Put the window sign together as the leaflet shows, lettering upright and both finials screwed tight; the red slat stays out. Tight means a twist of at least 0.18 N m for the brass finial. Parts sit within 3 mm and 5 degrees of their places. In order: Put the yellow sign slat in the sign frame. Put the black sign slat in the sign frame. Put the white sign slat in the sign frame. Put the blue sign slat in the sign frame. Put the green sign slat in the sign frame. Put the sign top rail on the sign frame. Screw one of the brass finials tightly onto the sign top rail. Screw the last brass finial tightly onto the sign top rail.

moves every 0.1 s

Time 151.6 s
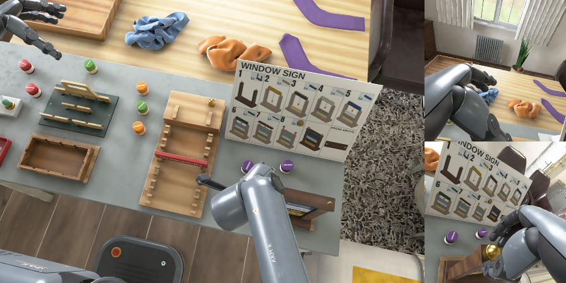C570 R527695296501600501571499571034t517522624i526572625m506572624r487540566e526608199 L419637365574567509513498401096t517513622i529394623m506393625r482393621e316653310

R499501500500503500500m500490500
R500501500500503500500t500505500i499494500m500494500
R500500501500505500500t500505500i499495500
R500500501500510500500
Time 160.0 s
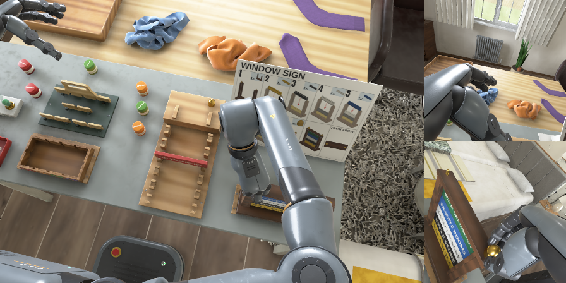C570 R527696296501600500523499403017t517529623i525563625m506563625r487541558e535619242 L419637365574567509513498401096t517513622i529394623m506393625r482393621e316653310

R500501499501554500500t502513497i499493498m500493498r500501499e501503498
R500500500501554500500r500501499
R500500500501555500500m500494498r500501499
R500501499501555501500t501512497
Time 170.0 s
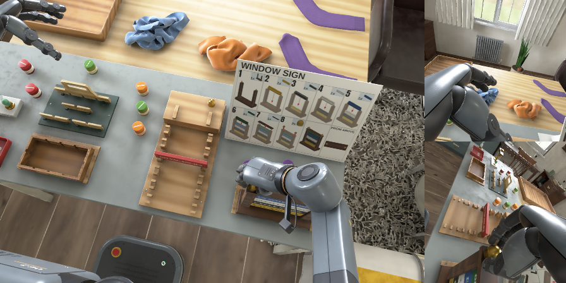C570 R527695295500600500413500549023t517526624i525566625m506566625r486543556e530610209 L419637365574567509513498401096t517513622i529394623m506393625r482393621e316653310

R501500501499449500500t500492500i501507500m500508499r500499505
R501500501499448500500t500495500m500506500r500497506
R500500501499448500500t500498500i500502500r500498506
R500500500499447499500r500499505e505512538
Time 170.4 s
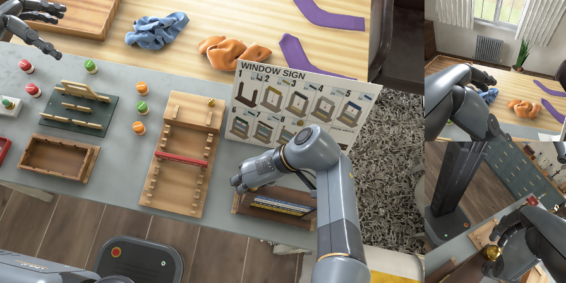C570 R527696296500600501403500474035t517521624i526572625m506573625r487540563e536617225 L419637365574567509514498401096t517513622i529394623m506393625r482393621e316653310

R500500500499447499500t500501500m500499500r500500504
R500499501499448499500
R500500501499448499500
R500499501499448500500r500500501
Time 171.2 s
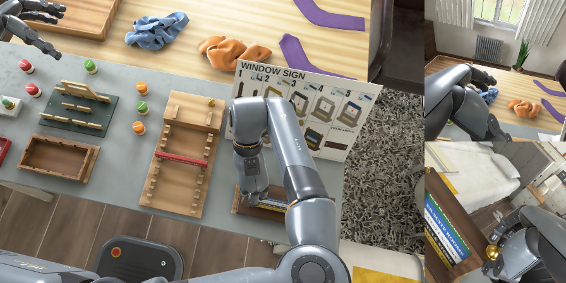C570 R527696296500600500524500403034t517521624i526572625m506572625r487540567e535618242 L419637365574567509513498401096t517513622i529394623m506393625r482393621e316653310

R500499500500447499500
R500499500499447500500
R499500500499448500500
R499500500500448500500
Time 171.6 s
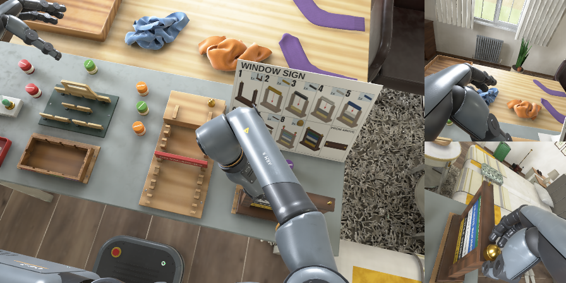C570 R527696296500600500585500448034t517521624i526572625m506572625r487540567e535615236 L419637365574567508513498401096t517513622i529394623m506393625r482393621e316653310

R499499500500448500500
R499499499500448500500
R499500499500448500500
R499500499500448500500
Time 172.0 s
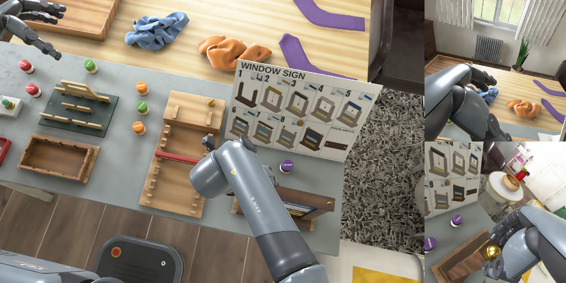C570 R527696296501600500599499513034t517521624i526572625m506572625r487540567e533611218 L419637365574567508513498401096t517513622i529394623m506393625r482393621e316653310

R499500499500448500500e482491445
R499499499501452500500
R500499499501470501500
R501499499501489501500
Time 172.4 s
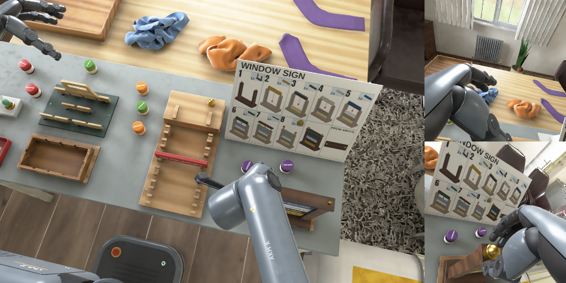C570 R527695296501600500570499571034t517521624i526572625m506572625r487540567e526608200 L419637365574567509513498401096t517513622i529394623m506393625r482393621e316653310

hold
hold
hold
hold
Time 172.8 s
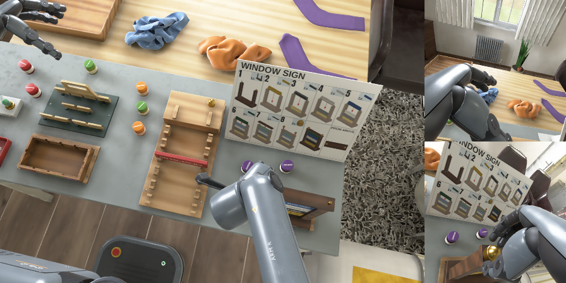C570 R527695296501600500570499572034t517521624i526572625m506572625r487540567e526608199 L419637365574567508513498401096t517513622i529394623m506393625r482393621e316653310

R500500499500502500500t500505500i499494500m500495500
R500501499500504500500
R499501500t500505500i499494500m500495500
R499501501500502500500t500504500i499494500m500494500
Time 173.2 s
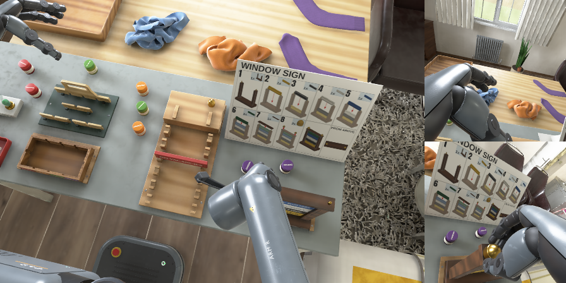C570 R527696296501600501573499569023t517526624i525566625m506567625r487540567e526608200 L419637365574567509513498401096t517513622i529394623m506393625r482393621e316653310

R500500500500505500500t500504500m500495500
R500500500500511500500t500504500i500498500m500499500
R499500500500521500500t500504499i500496499m500497499
R499500500500531500500t502513496i499492497m500493497r500500498
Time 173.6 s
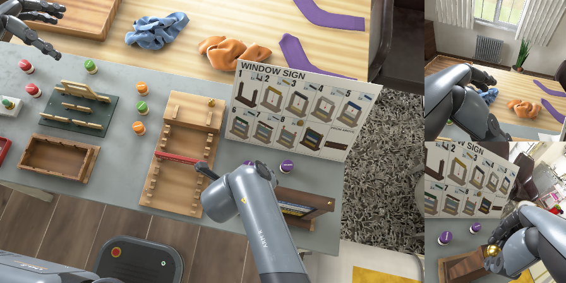C570 R527696296501600501587499550019t516529624i525564625m506565625r487540567e528609205 L419637365574567509514498401096t517513622i529394623m506393625r482393621e316653310

R500500501500542500500t503519493i499487496m500488495r500500497
R501500501500550500500t503517495i499489497m500490496
R500500500500554500500t502517495i499489497m500490496r500500497
R500500500500555500500r500500497
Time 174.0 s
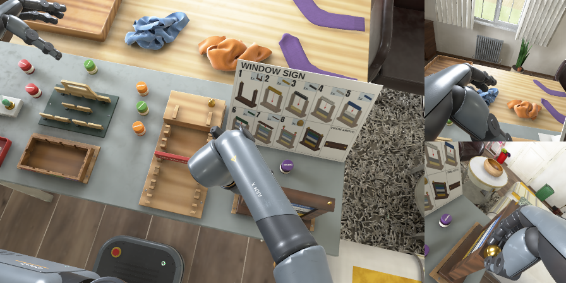C570 R527696296500600501598500479017t516530623i525563625m506564625r487540563e534613224 L419637365574567509514498401096t517513622i529394623m506393625r482393621e316653310

R500500499500555500500e503510544
R499500499499555500500t502516496i499490497m500492497r500500497
R499500499499555500500t502515496i499491497r500500497
R499500499500555500500t502514496
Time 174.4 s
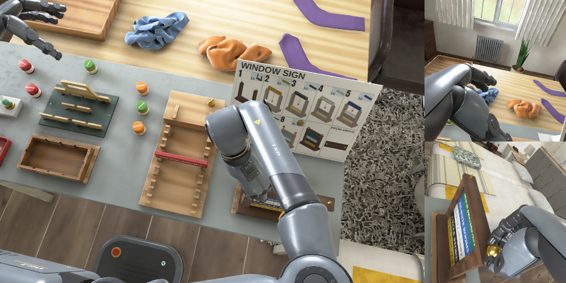C570 R527696296501600500560500420017t516529623i525563625m506563625r487540560e535617239 L419637365574567509514498401096t517513622i529394623m506393625r482393621e316653310

R500500499501554500500t502513496i499492497m500493497r500501498e500507510
R499500499501554500500t502512497m500494498r500501498
R499500498501554500500i499493498
R499500498501554500500t502514496i499492498m500493498r500501499
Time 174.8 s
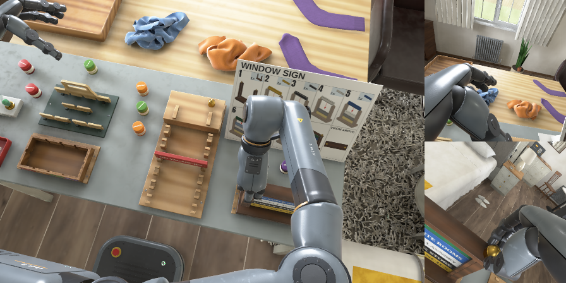C570 R527696296501600500473500404018t517529624i525562625m506563624r487541557e536620242 L419637365574567509513498401096t517513622i529394623m506393625r482393621e316653310

R499500499501554501500t502515496i499491498
R499500499501554501500r500502499
R499500499501555500500t501514496i499492497m500494497
R499500499501555500500t501513497i499493498m500495498
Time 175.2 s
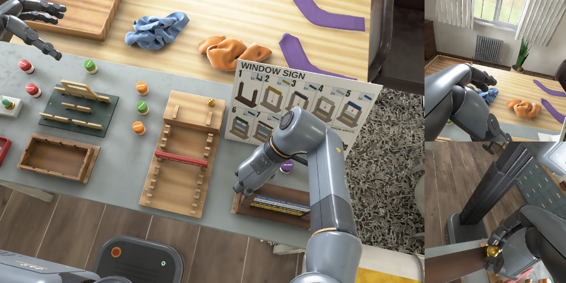C570 R527696296501600500411501454017t517529623i525562625m506563625r486543556e536620233 L419637365574567509513498401096t517513622i529394623m506393625r482393621e316653310

R499500499501554500500t501511497i500494498m500496498
R499500499501554500500
R499500499501554500500
R499500499502554500500t502512497m500495498
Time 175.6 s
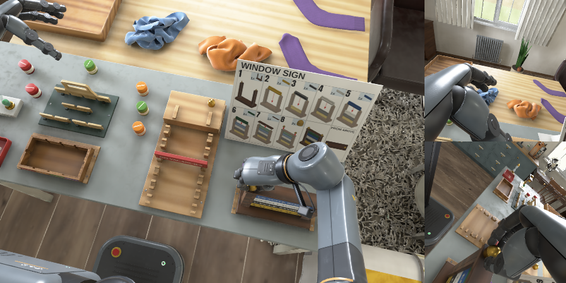C570 R527696296501600499405501532018t516528623i525562625m506563625r486543556e534614217 L419637365574567508513498401096t517513622i529394623m506393625r482393621e316653310

R499500499502555500500t502513497i499493498m500494498e483482459
R499500500502551500500
R500500500502532500500t502514497i499492498
R500500499t502514496
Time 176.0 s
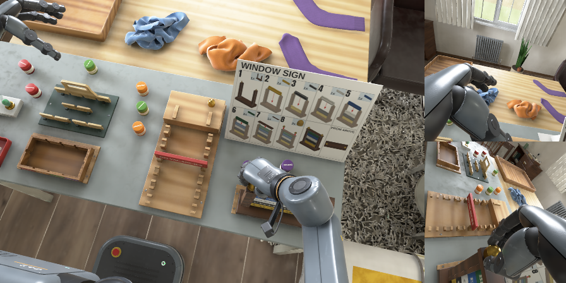C570 R527696296500600500439500580017t516529624i525563625m506564625r486543556e528607204 L418637365574567509513498401096t517513622i529394623m506393625r482393621e316653310

R500500500500501500500t502512497
Rt502510497i499493498m500494498
Rt502509498i500494498m500495498
Rt501506499i500496499m500497499
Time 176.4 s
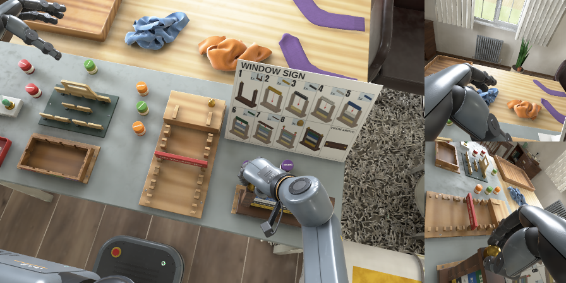C570 R527696296500600500439500579018t517529624i525563625m506563625r486543556e527607203 L419637365574567509513498401096t517513622i529394623m506393625r482393621e316653310

R500500499500498500500t500502500i500499500m500499500
R500500499500495500500t500499500i500501500m500501500
R500500500500488500500i500501500m500501500
R500501500500481500500t500498500i500502500m500502500
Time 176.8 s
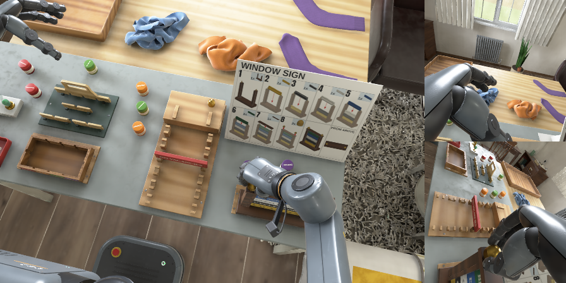C570 R527696296500600500432500574021t517527624i525564625m506565625r486543556e528608205 L419637365574567509513498401096t517513622i529394623m506393625r482393621e316653310

R500501500500468500500t500498500i500502500m500502500
R501500500499457500500t500494500i501506500m500506500r500499502
R501500500499452500500i501508499m500507499r500499505
R500500501499451500500i501506499m500505499r500499505
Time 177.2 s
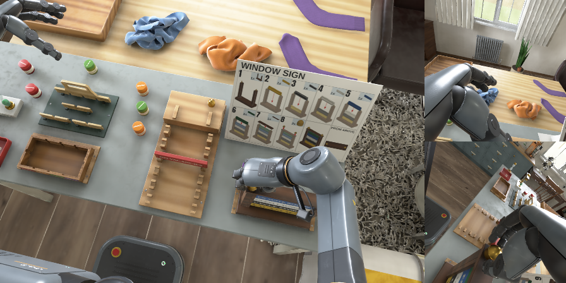C570 R527696295500600501401500516033t517522624i526571625m506571625r487542559e533613216 L419637365574567509513498401096t517513622i529394623m506393625r482393621e316653310

R500500501499451500500r500499505
R500499501499450499500r500499505
R500499500499450499500r500499504e503509535
R500499500499451499500r500499504
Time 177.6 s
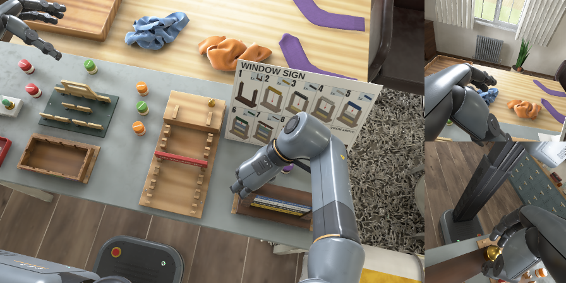C570 R527696295500600501416500446035t517521624i526573624m506572624r487541565e536619231 L419637365574567509514498401096t517513622i529394623m506393625r482393621e316653310

R500499501499451499500
R500500501499454500500
R500500501499471500500
R500500500499489499500
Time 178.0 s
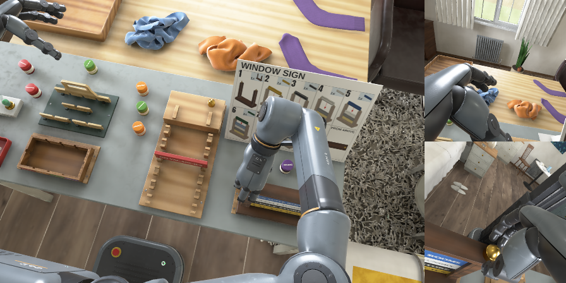C570 R527696296500600500455500411035t517521624i526573624m506572624r487540567e536620239 L418637365574567509514498401096t517513622i529394623m506393625r482393621e316653310

hold
hold
R500500500500478500500
R499500501500455500500
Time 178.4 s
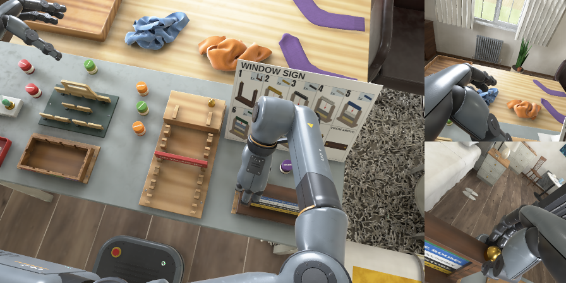C570 R527696296500600500476500403035t517521624i526573624m506572624r487540567e536620240 L419637365574567509513498401096t517513622i529394623m506393625r482393621e316653310

R498499502500446500500
R499499501499446500500e498491501
R500499500499445499500
R500499500500445499500
